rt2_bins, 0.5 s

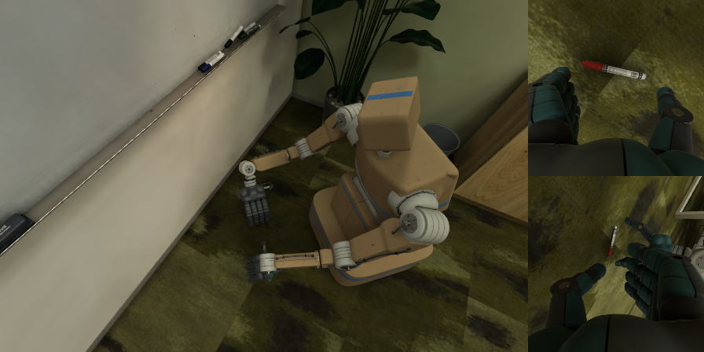R 570 -167 222, -2 68 -73, 2 73 68, 37, tips 0 -33 181, 43 30 183, 14 30 183, -14 30 183, -43 30 183. L 582 49 62, -4 -20 -98, -99 11 2, 156, tips 0 93 180, 43 -90 184, 14 -90 184, -14 -90 184, -43 -90 184. Camera 718 432 1478, -16 -55 -82, -96 27 1

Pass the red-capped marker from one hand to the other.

0 128 128 128 128 128 128 194 128 128 128 128 128 128 128 128 128 128 128 128 128 128 128 127 117 110 160 121 128 4 128 126 128 128 130 128 128 130 128 128 130 128 128 130 128
